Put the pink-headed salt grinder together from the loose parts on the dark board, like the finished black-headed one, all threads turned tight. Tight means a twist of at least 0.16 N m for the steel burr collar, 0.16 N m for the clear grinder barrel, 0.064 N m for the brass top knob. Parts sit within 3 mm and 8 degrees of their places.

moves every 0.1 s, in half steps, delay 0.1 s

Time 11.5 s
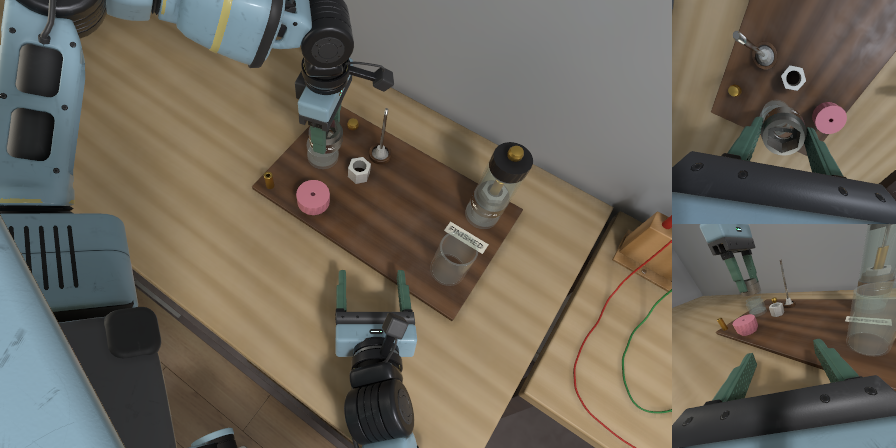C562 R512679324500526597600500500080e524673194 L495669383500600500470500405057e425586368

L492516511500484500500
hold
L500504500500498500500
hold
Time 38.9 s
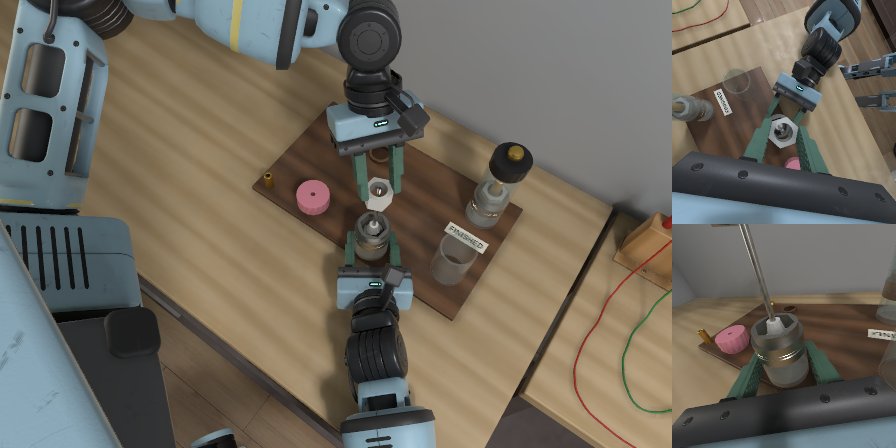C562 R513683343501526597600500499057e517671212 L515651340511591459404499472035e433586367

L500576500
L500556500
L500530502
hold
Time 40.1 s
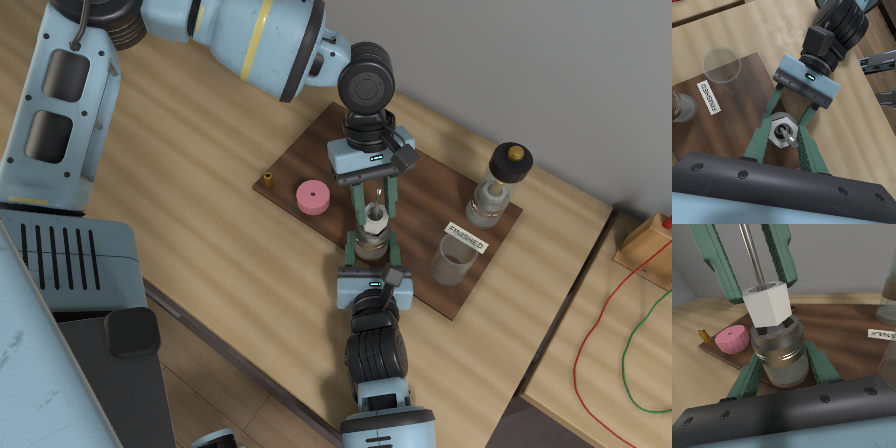C562 R513683343501525597600500499057e517671212 L515663340511591460404500473035e435590369

L502510498
L500510500
L498512500
L498512500
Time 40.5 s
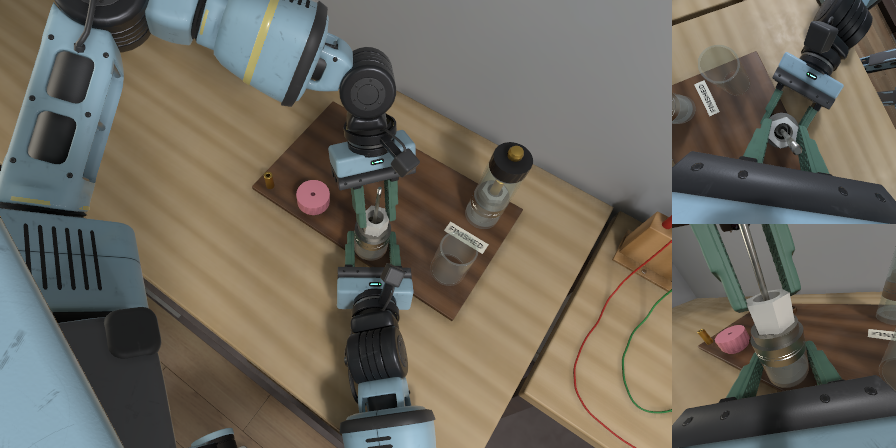C562 R513683343501525597600500499057e517671212 L515666339511591459404500473035e436590369

L500512500
L500512500
L500510500
L500510500
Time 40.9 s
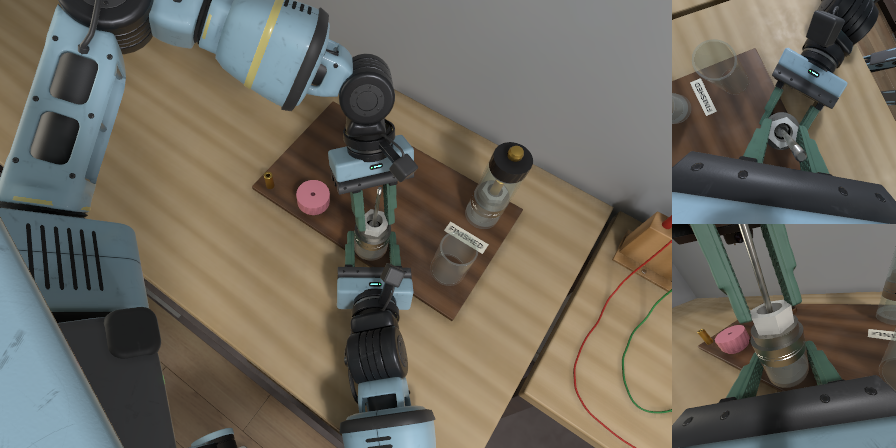C562 R513683343501525597600500499057e517671212 L515668339511591459404500473035e437591369

L500512500
L500510500
L500506500
hold
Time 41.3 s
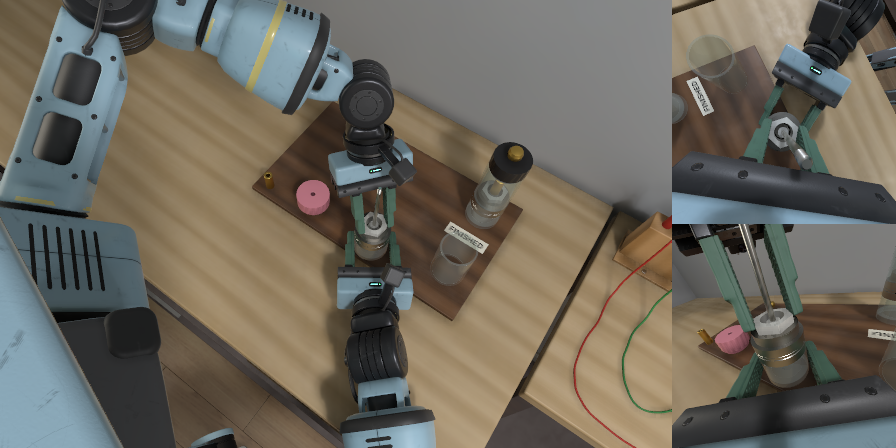C562 R513683343501525597600500499057e517671212 L515670339511591459404500474035e437592369

hold
L500502500500500500511
hold
hold
hold
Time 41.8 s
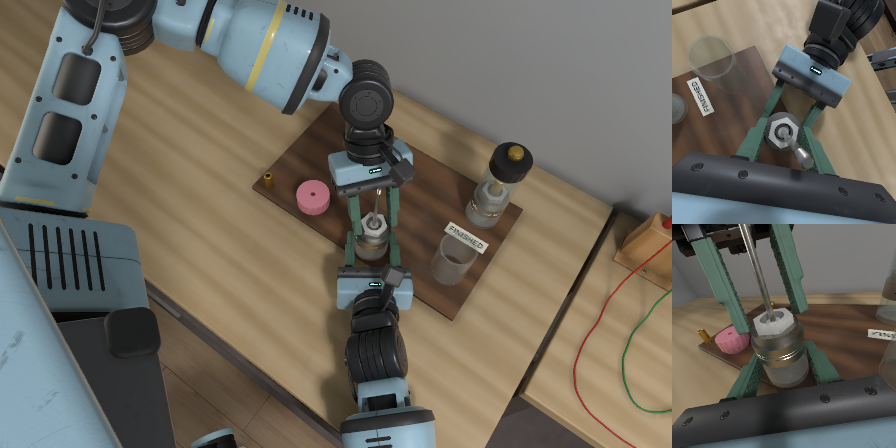C562 R513683343501525597600500499057e517671212 L515670339511591459404500474046e437592369

L499498504
L494488511502500500500
L480480521504500501500
L452486535512500504500
L425498549519500505486
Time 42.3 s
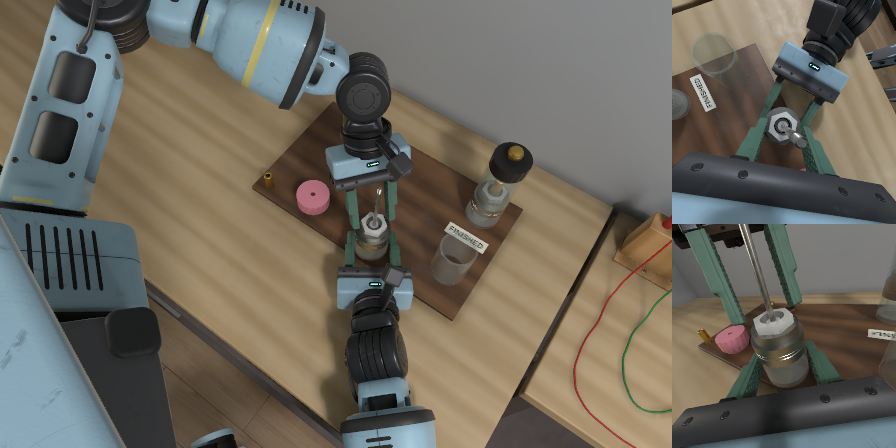C562 R513683343501525597600500499057e517671212 L513668342511591461404500474046e435592370

L404510560525500508500
L397516563527500508500
L401516561527500508500
L408516556525500508500e412550508
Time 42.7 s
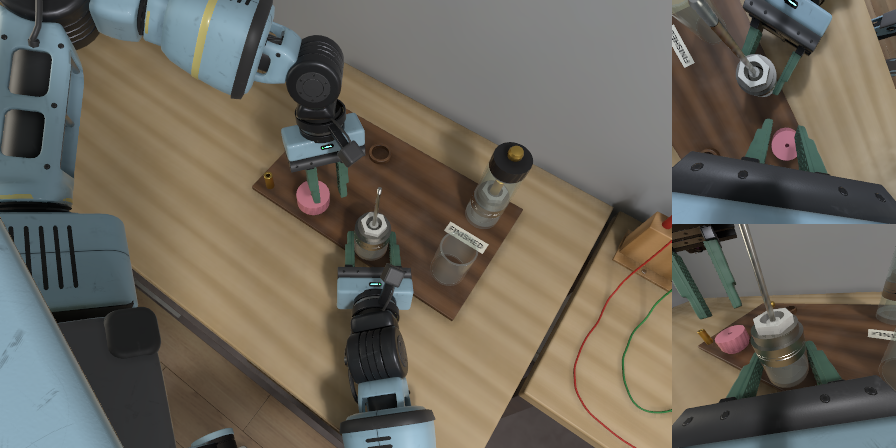C562 R513683343501526597600500499057e517671212 L492670356506598479404501473032e412595372

L420514548523500508500e420564508
L433514540519500507500e439538499
L442512535517500507500e460486486
L451514531513500506500
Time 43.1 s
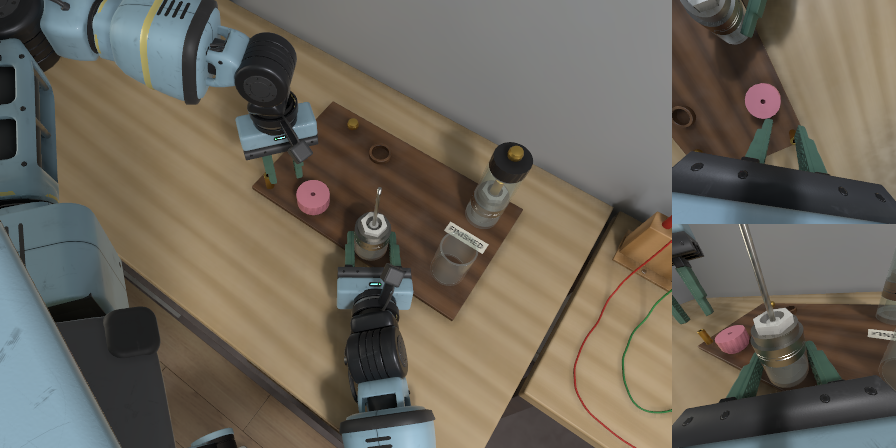C562 R513683343501526597600500499057e517671212 L477673365503600492404501473032e400604373

L464518521510498504500
L480520511
L493512505
hold
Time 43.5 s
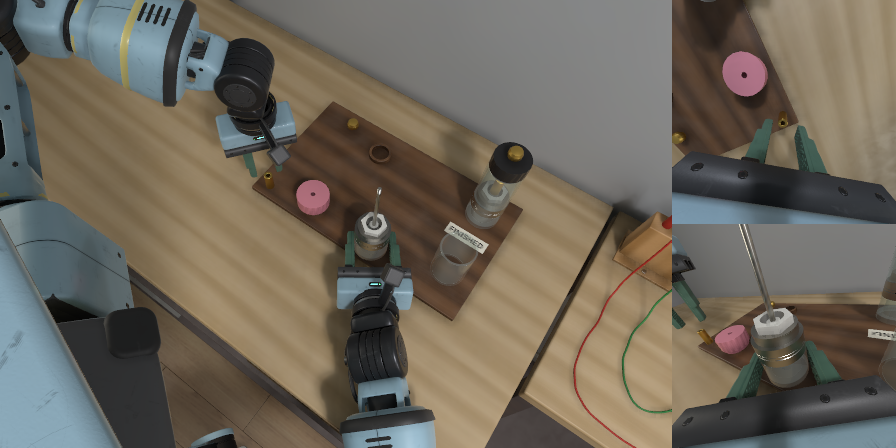C562 R513683343501526597600500499057e517671212 L470676370501600500404500473032e395599371

hold
hold
hold
L502512500
L502526500
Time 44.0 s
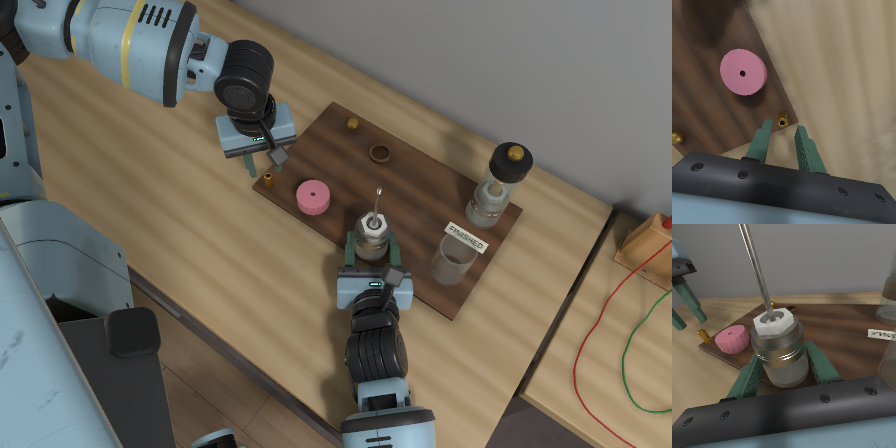C562 R513683343501526597600500499057e517671212 L469677370500600500404500473032e395599371

L502532500
L502528500502500500500
L500516500
L500506500
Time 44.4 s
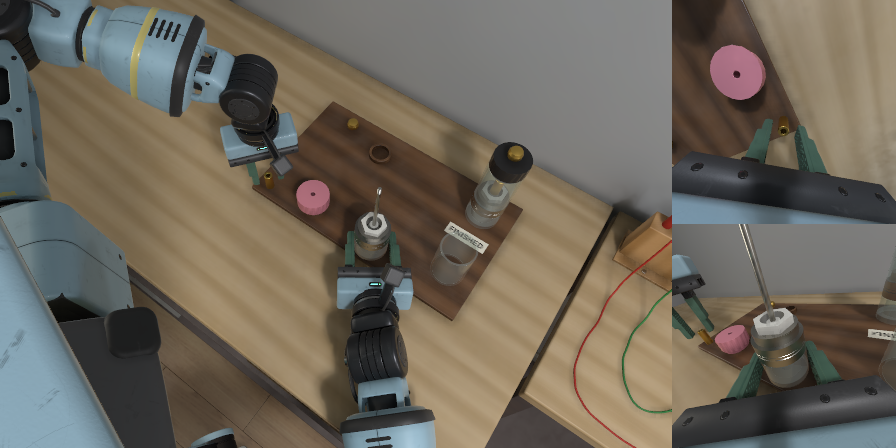C562 R513683343501526597600500499057e517671212 L470683370500600500404500473032e397603372

hold
L500500500500500500468
hold
hold
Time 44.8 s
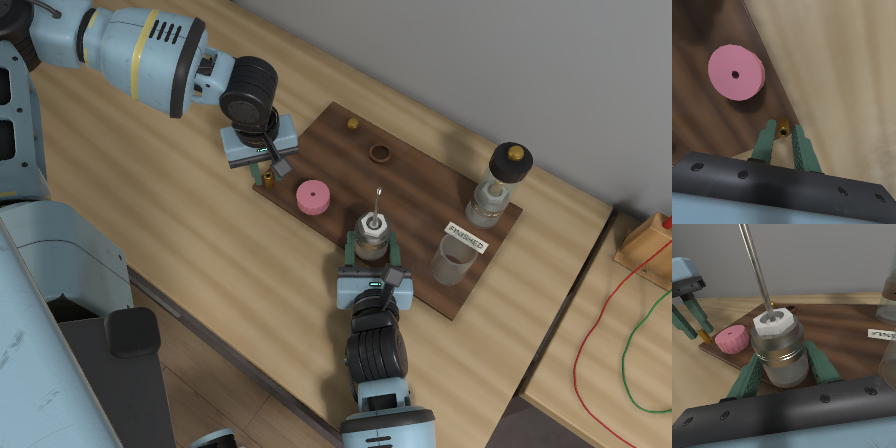C562 R513683343501526597600500499057e517671212 L470683370500600500404500473017e397603372

hold
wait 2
L502486500
L507468497
L523446485
